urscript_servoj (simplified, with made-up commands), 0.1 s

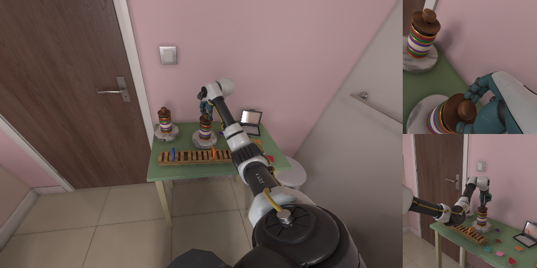R joints 46 41 74 33 -82 1, 574 -551 190, -1 -1 -100, 97 -24 -1, 40, tips 15 19 125, 23 74 125, 6 74 125, -10 41 66, -22 39 59. Torso joints 302. Head -41 38. Camera 90 -63 650, 55 -52 -66, -66 -75 4
servoj([0.7960, 0.7202, 1.2848, 0.5698, -1.4357, 0.0178])
rq_move(148)
set_thumb([0.015, 0.019, 0.125])
set_index([0.023, 0.074, 0.125])
set_middle([0.006, 0.074, 0.125])
set_ring([-0.010, 0.041, 0.066])
set_little([-0.022, 0.039, 0.059])
set_torso([0.302])
set_head([-0.7217, 0.6616])

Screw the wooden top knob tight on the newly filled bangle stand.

servoj([0.9064, 0.7652, 1.1069, 0.8532, -1.4651, -0.4654])
rq_move(147)
set_little([-0.022, 0.040, 0.059])
